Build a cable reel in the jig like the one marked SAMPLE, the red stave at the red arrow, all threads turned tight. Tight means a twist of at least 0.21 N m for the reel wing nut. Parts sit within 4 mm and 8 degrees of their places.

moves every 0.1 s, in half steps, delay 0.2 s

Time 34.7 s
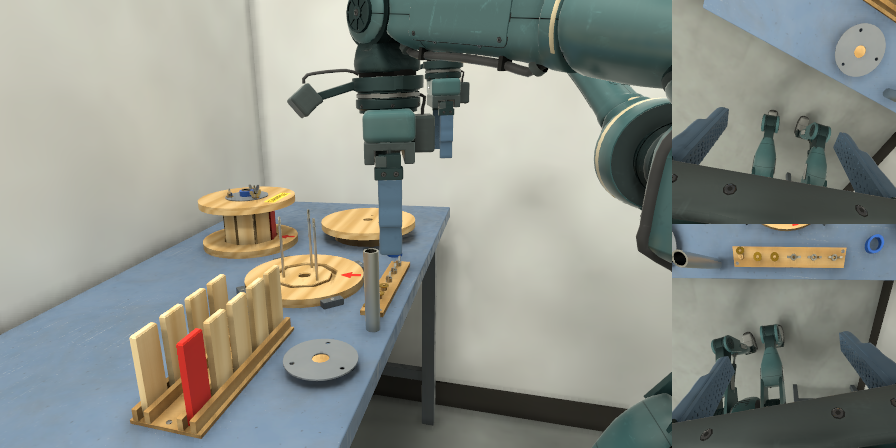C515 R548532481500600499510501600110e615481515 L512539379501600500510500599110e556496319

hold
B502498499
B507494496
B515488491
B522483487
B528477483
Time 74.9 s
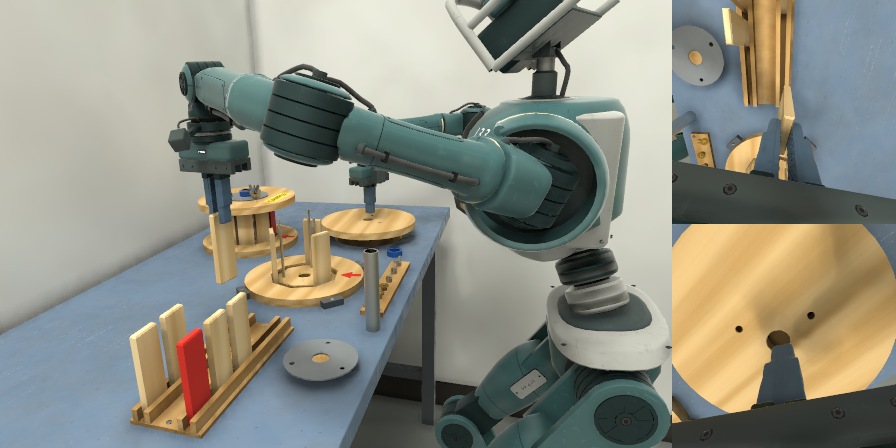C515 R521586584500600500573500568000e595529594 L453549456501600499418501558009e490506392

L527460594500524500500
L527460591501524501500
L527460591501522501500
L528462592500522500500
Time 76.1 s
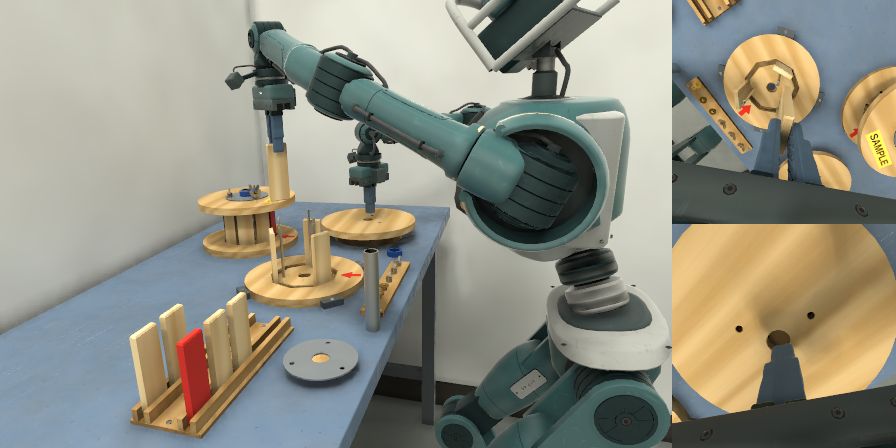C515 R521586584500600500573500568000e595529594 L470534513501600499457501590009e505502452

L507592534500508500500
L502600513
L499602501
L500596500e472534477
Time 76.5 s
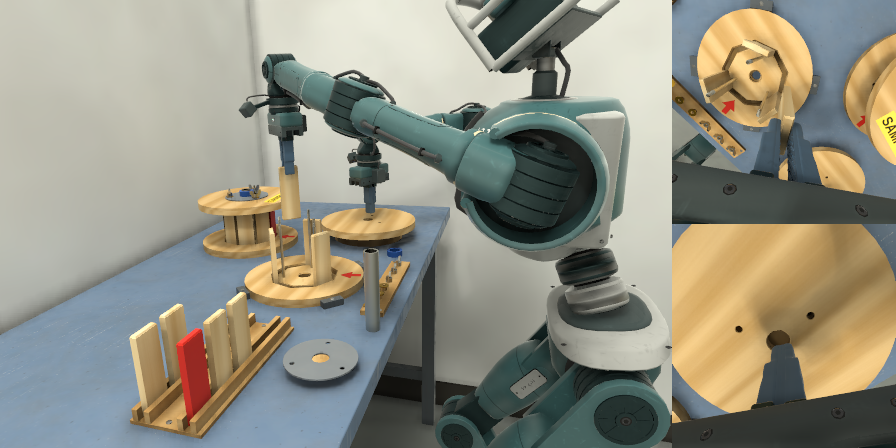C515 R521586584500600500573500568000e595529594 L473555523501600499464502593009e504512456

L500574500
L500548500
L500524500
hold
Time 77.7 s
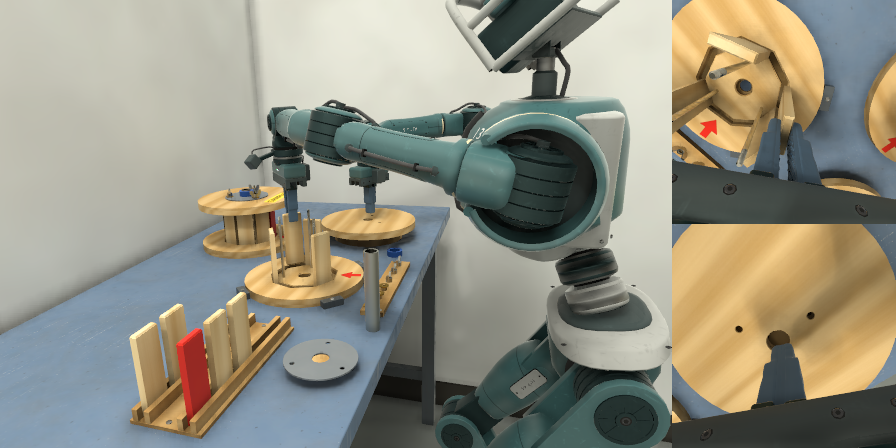C515 R521586584500600500573500568000e595529594 L474574521501600499465501594009e497519450

L500516500
L500510500
hold
hold
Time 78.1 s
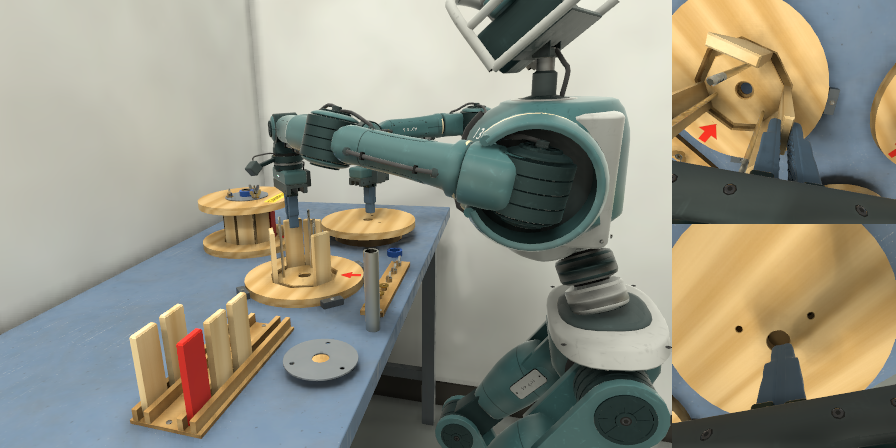C515 R521586584500600500573500568000e595529594 L474577521501600499465501594009e497520450

L500502500500500500510
L500502500500500500509
hold
hold
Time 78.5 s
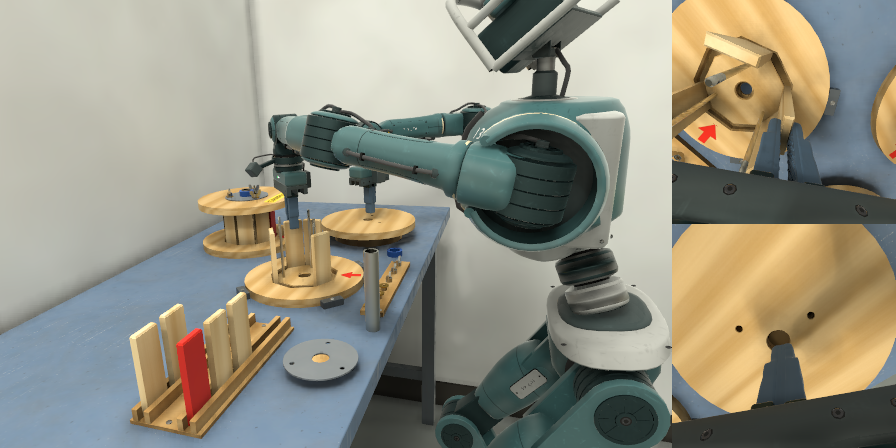C515 R521586584500600500573500568000e595529594 L474578521502600499465501594018e497520450

L500486500
L500466500
L500448486501498501510
L496440461500490500500
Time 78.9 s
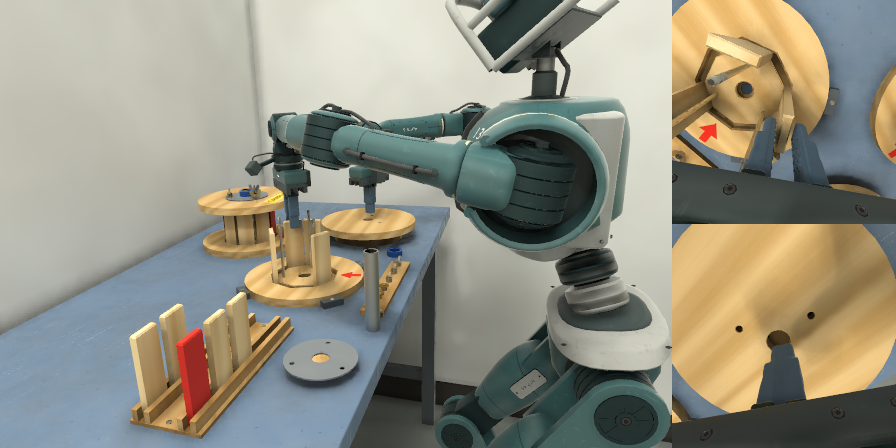C515 R521586584500600500573500568000e595529594 L474573521501600499465501594018e497519450

L491442437500484500500
L491456425500482500500
L490474417501480499500
L489490410501478499500
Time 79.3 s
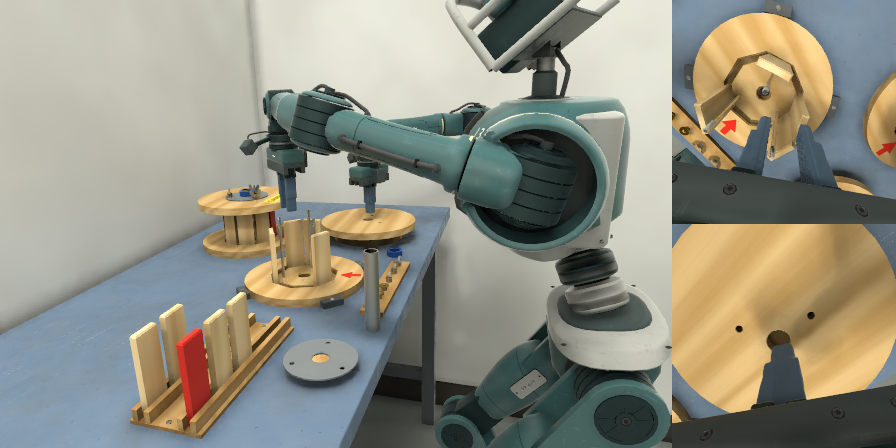C515 R521586584500600500573500568000e595529594 L472562509501600500456501590028e492511437

L487500406500476500500
L485506399499474499500
L487508394499474499500e495492397
L485508393500474500500
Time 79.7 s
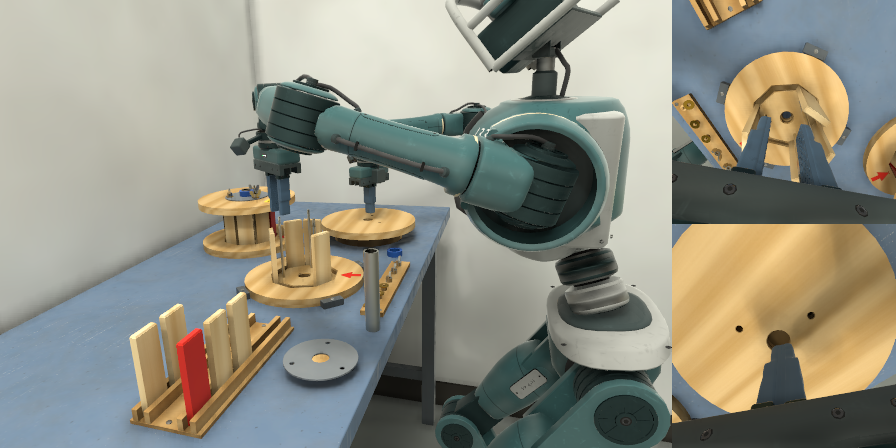C515 R521586584500600500573500568000e595529594 L469561488501600500440500580028e487509415

L487508391500474500500
L485508393499474499500
L487508394497474500500
L487508394499474501500
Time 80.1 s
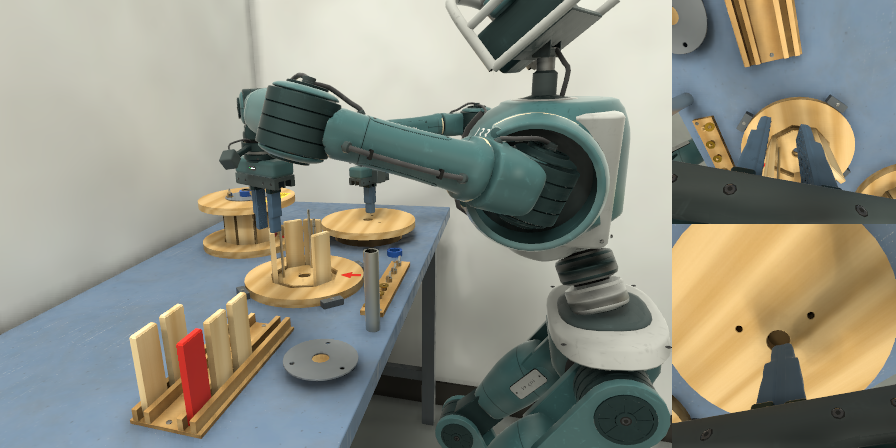C515 R521586584500600500573500568000e595529594 L466563464501600501425500566028e489509392

L485508393500474500500
L487510391500472500500e537514414
L487510394500474500500e540512422
L487508397499474499500
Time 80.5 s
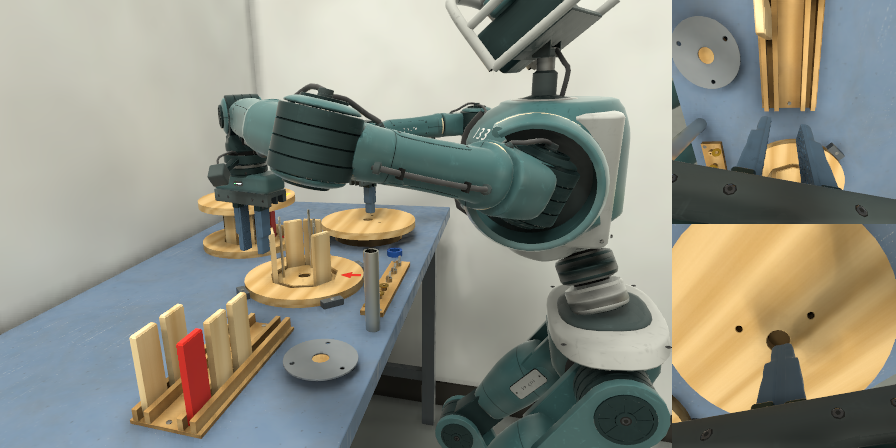C515 R521586584500600500573500568000e595529594 L463565437500600501412499547028e495513372

L489506410499478499500
L491504434499484501500
L495502462499490501500
hold
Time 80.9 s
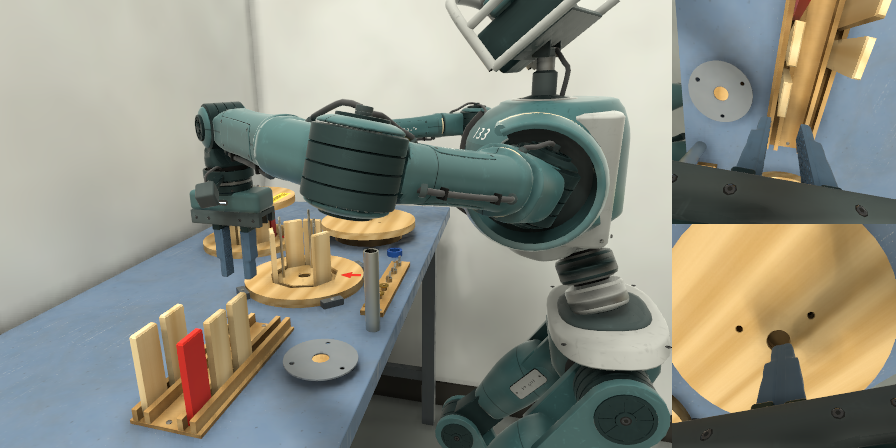C515 R521586584500600500573500568000e595529594 L461567421500600501406499535028e503517359

hold
L500500500
hold
L500502500500500500497
L500514500500500497497
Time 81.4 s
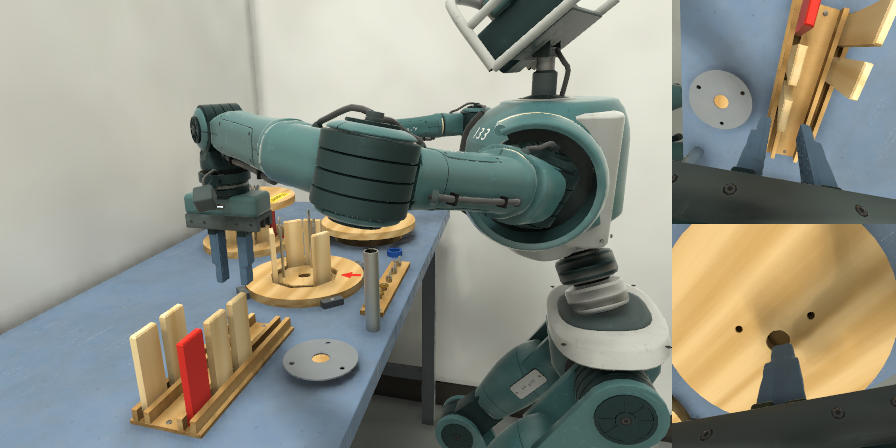C515 R521586584500600500573500568000e595529594 L460567419500600500406500533028e504517358

L499526499
L497534500
L500538500500502500500
L500534500
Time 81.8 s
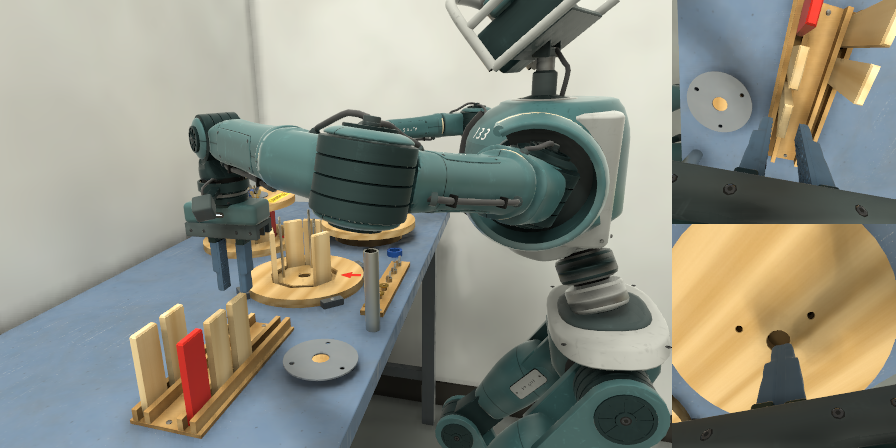C515 R521586584500600500573500568000e595529594 L460572419501600500406501533025e504519358

L500526500
hold
L501504501
hold
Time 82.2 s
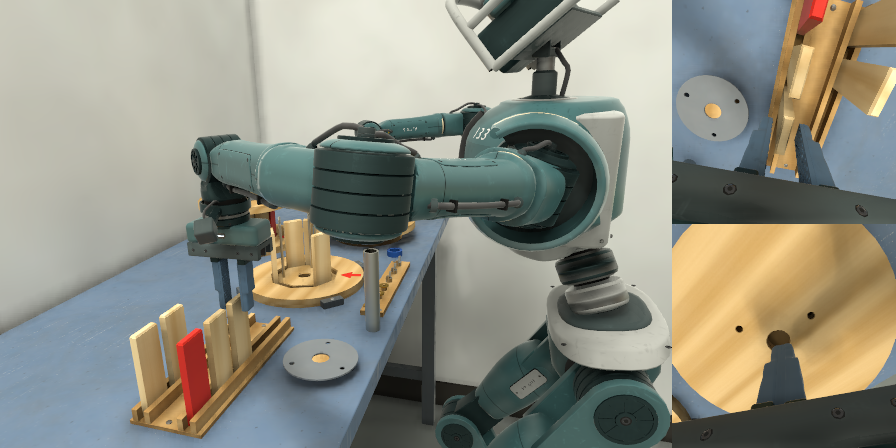C515 R521586584500600500573500568000e595529594 L460577419501600500406501534025e503520358

L500500500500500500475
hold
hold
hold
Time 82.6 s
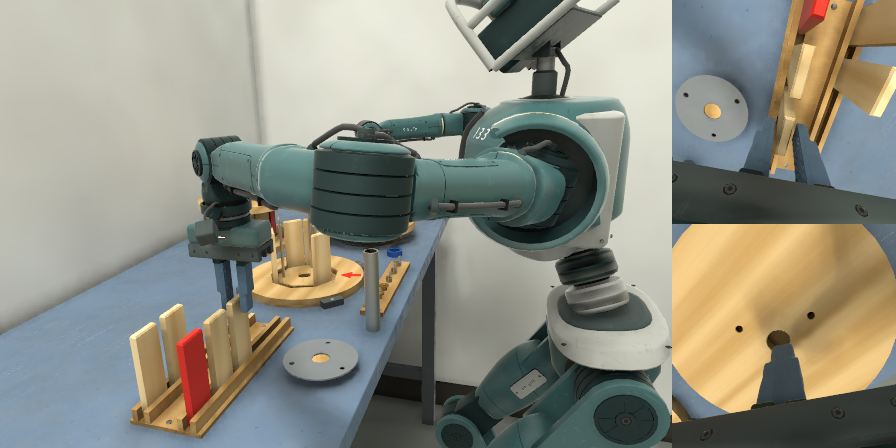C515 R521586584500600500573500568000e595529594 L460577419501600500406501534011e503521358

hold
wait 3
L500478500
L500454503
L505432515500496500500e498470511
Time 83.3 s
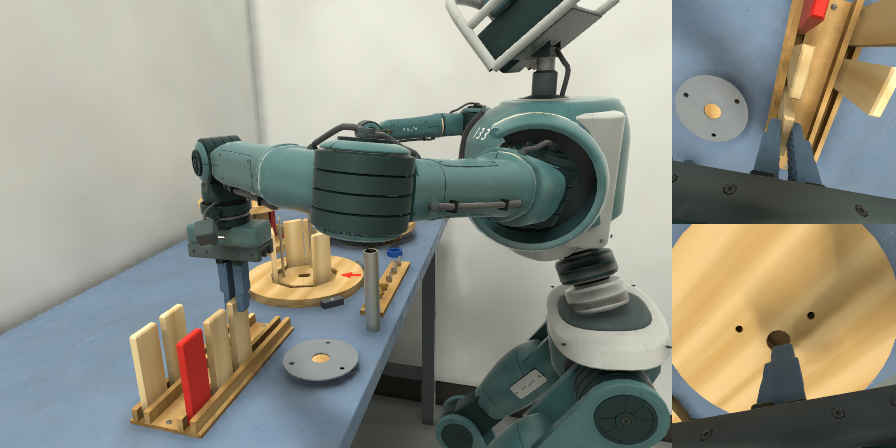C515 R521586584500600500573500568000e595529594 L460577419501600500406501534009e504520358

L512424531500492500500e492460523
L520432557500484500500
L529448583500478500500
L534458592500476500500
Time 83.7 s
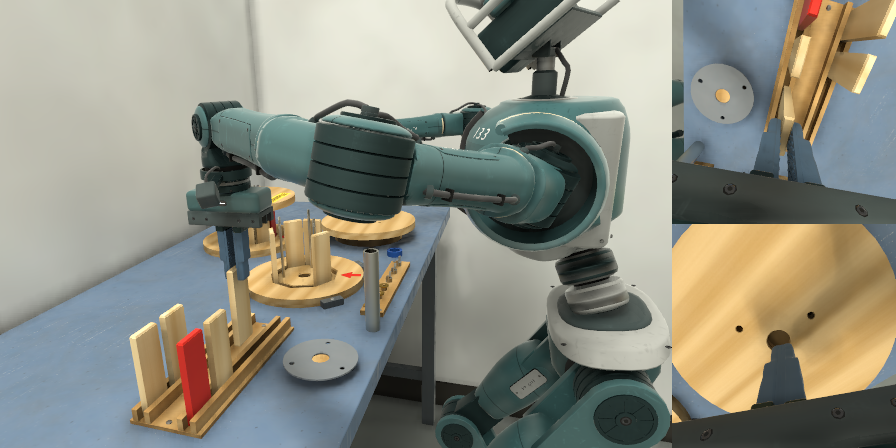C515 R521586584500600500573500568000e595529594 L463560426501600500404501527009e502513362

L534458595500476500500
L534458595500476500500e478458570
L534460595501476499500e484456573
L533458594503476500500
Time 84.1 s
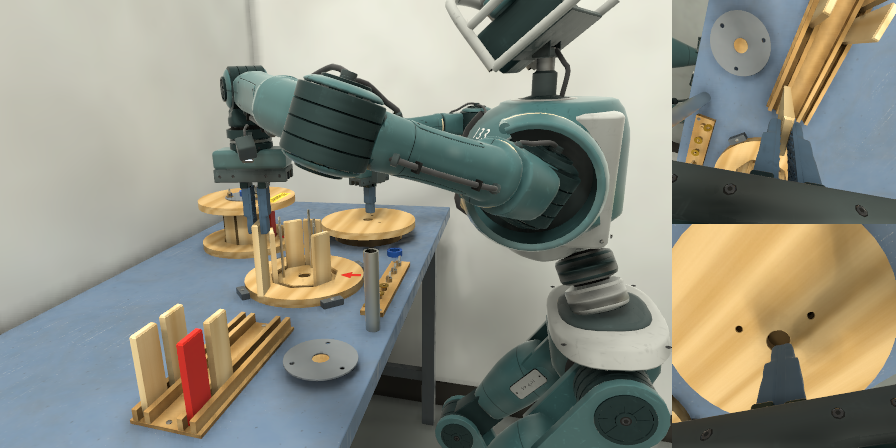C515 R521586584500600500573500568000e595529594 L470551447501600499400501509009e496504377

L533458594500476500500
L535458594500476500500
L535460594501474501500
L533460594501474501500e511464587
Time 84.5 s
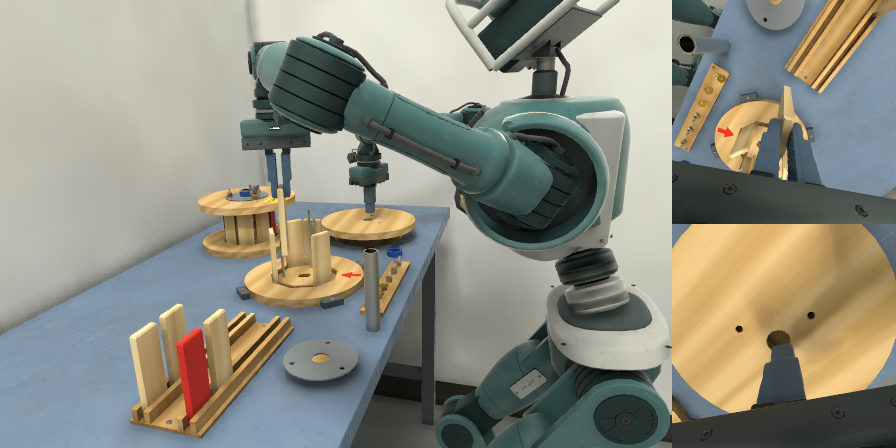C515 R521586584500600500573500568000e595529594 L477543465501600499400501493009e494496395

L533460594500476500500e518466591
L536470597500476500500e520474593
L536484599503474500500e521484594
L534504598503474500500
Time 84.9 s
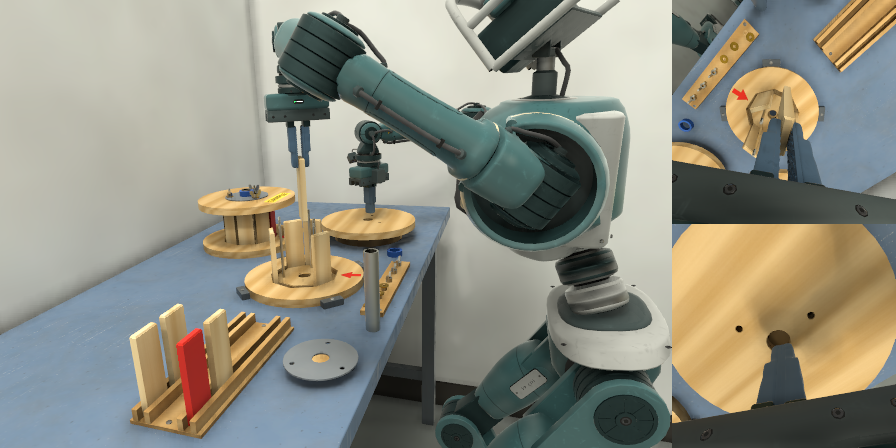C515 R521586584500600500573500568000e595529594 L484534486501600499403500474009e497489416

L533524594500476500500
L528550584500480500500
L523570569501484501500
L514590543501488501500
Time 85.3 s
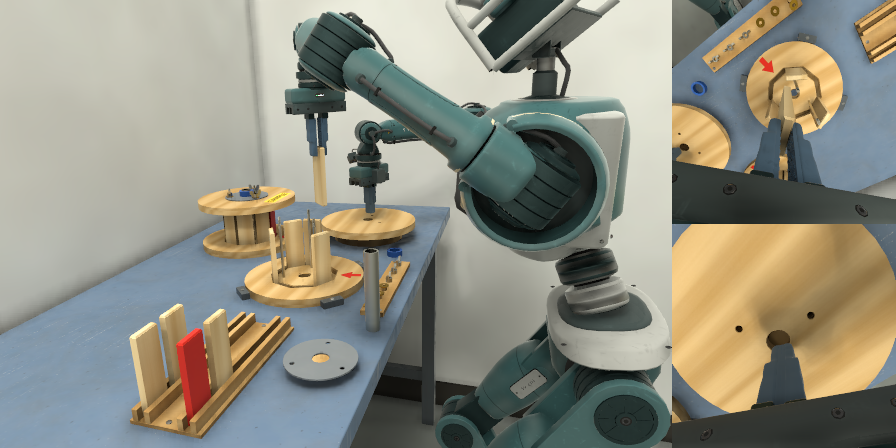C515 R521586584500600500573500568000e595529594 L492537507501600499410500456009e502490435

L506600520
L500604506
L499600501e482536505
L499580499e487526505
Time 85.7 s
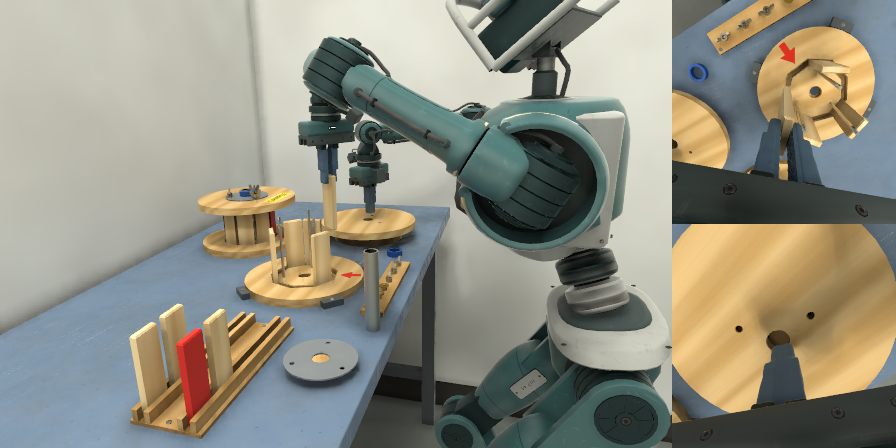C515 R521586584500600500573500568000e595529594 L495560515500600500413500450009e499499441

L500554500500500500500
L500526500
hold
hold
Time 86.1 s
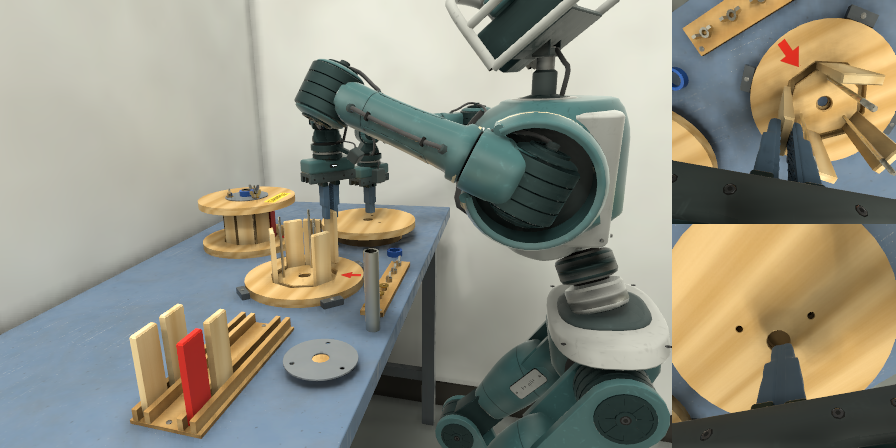C515 R521586584500600500573500568000e595529594 L495573515500600500413500450009e497503442

hold
hold
L491502495
L487506491501500499500
L490512493
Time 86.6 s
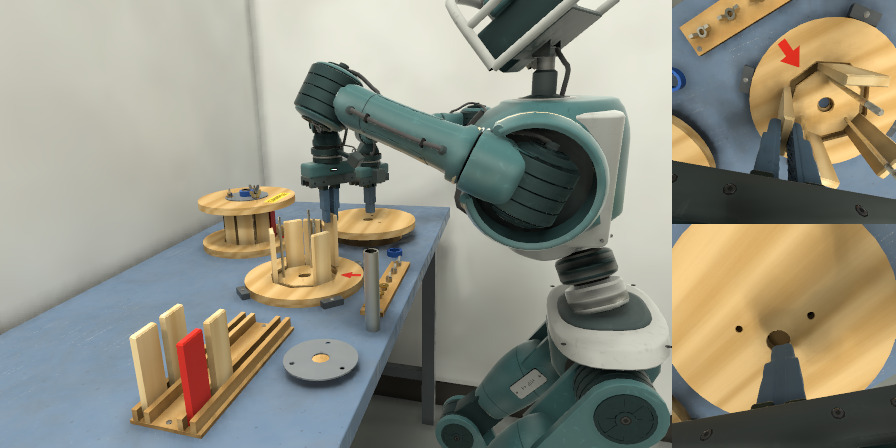C515 R521586584500600500573500568000e595529594 L494573515500600500414500450009e497503441

L494516497
L499518499
L500518500
hold
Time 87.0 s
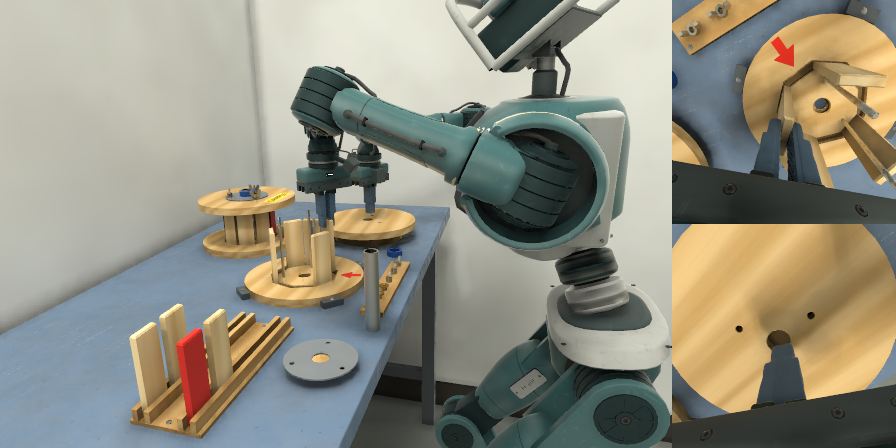C515 R521586584500600500573500568000e595529594 L493576514501600500413501450009e495505440

hold
hold
L500502500500500500510
L500502500500500500509
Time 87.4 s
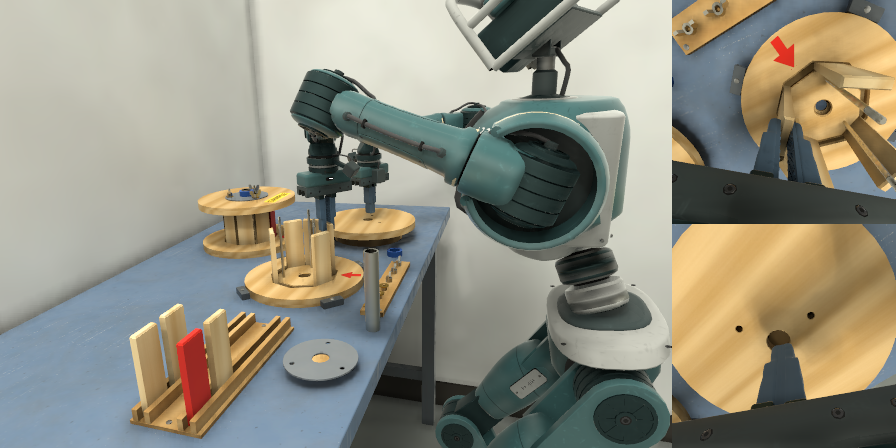C515 R521586584500600500573500568000e595529594 L493577514501600500414501450009e495506440

hold
hold
L501486499
L501464499
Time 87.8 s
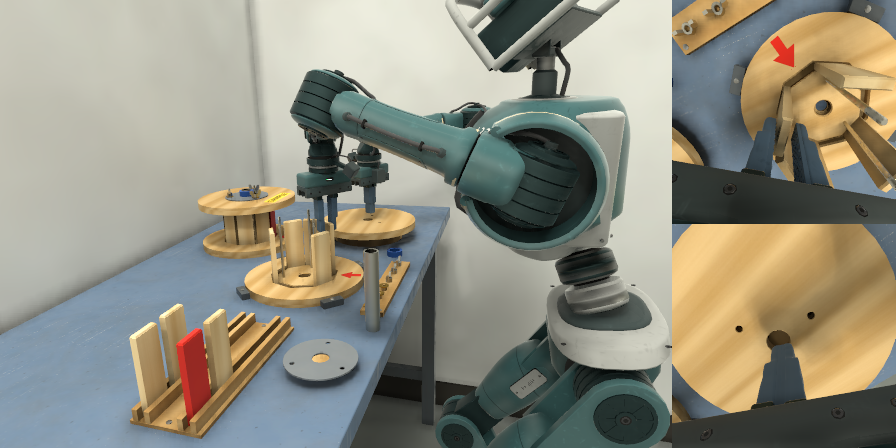C515 R521586584500600500573500568000e595529594 L493578514501600500414501450018e495506440

L494446486500502500510
L481434465500508500500
L473440447500512500500
L470458442500514500500
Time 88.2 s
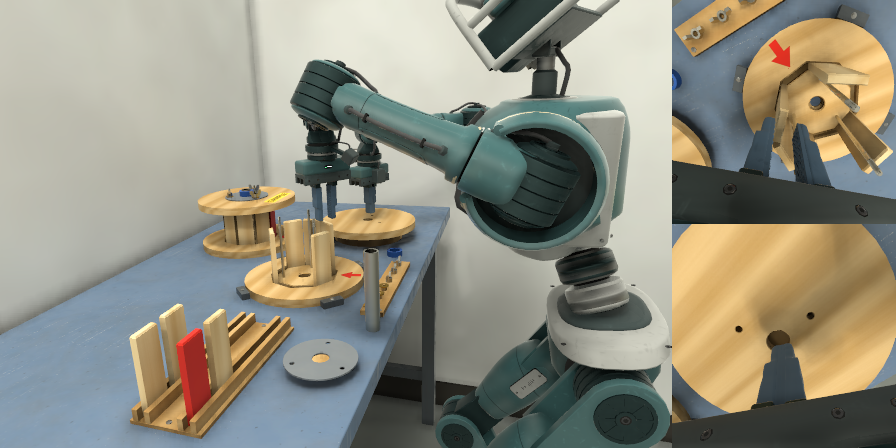C515 R521586584500600500573500568000e595529594 L491567510501600500412501452028e495501436

L465478432500518500500
L458494419500520500500
L452502408497522500500
L450506404497522500500e490506417
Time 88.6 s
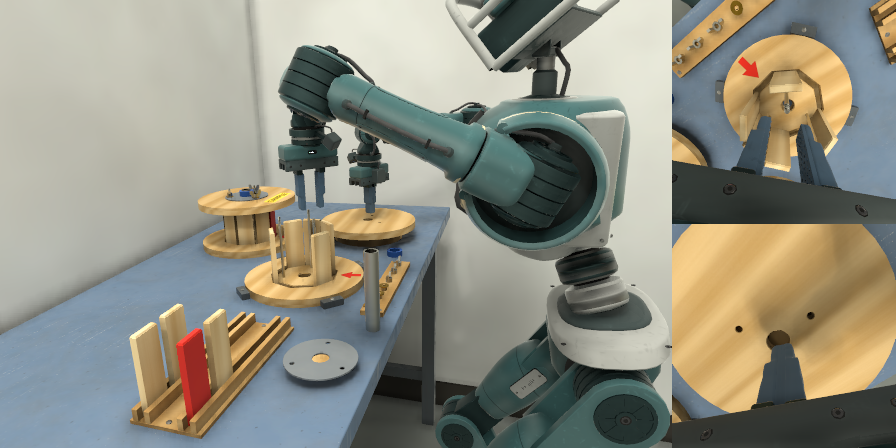C515 R521586584500600500573500568000e595529594 L483561495501600501407501464028e492499420

L449506403500522500500e495508415
L449506403500524500500e499514414
L449508403499524501500e502516416
L449508403499524501500e506518421
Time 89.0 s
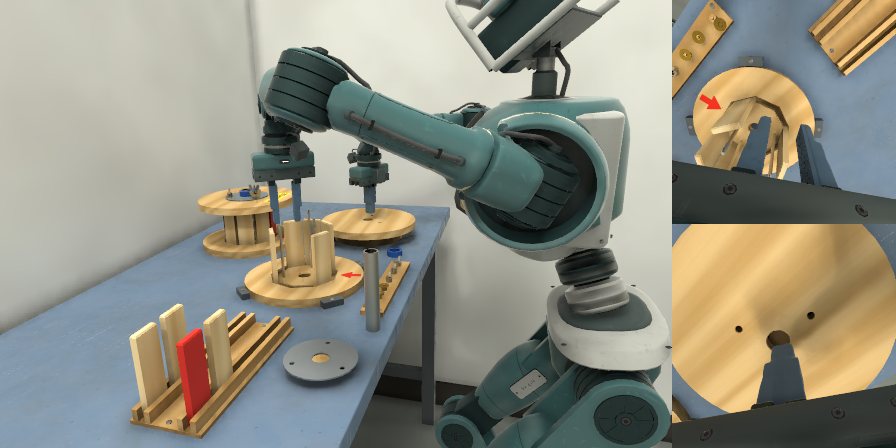C515 R521586584500600500573500568000e595530594 L470563471501600500401501484028e490501401

L450506401499524499500
L450508401499524499500
L449508403499524501500
L449508403499524501500
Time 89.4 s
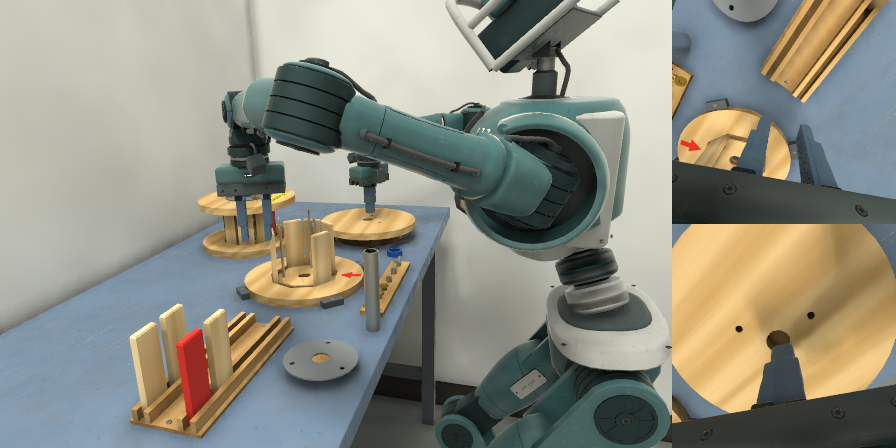C515 R521586584500600500573500568000e595529594 L461564452501600500400501500028e492506384

L449506403500524500500
L449506403500522500500e518514454
L450506404499522501500
L450506407499524501500
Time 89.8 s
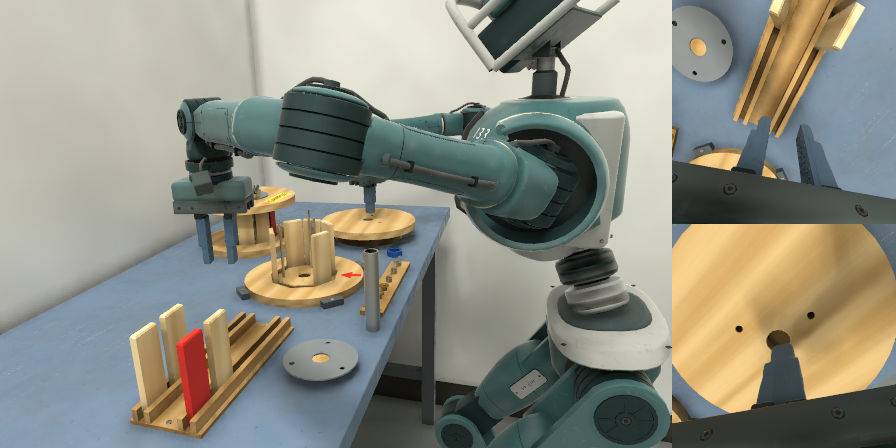C515 R521586584500600500573500568000e595529594 L449566431501600501401501517028e496511372

L456506418499522501500
L468504440500516500500
L483502465500508500500
L492502485
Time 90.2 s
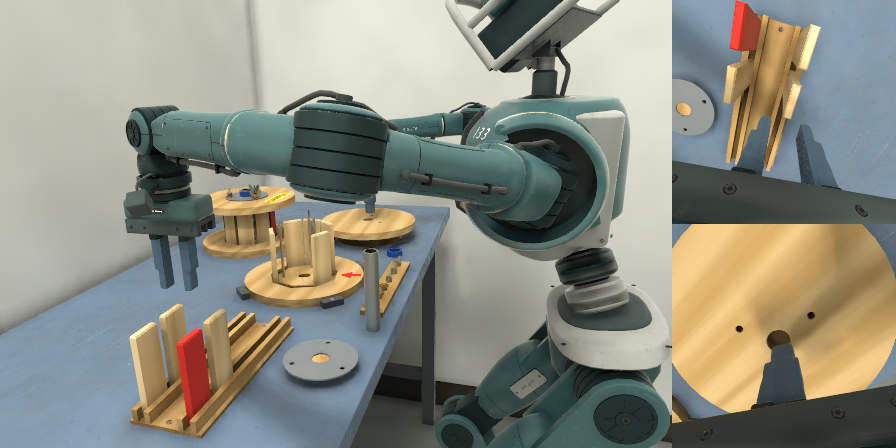C515 R521586584500600500573500568000e595529594 L440567413500600501405500532028e499514366

hold
hold
hold
L500510503500502500497
L500524503499502499500
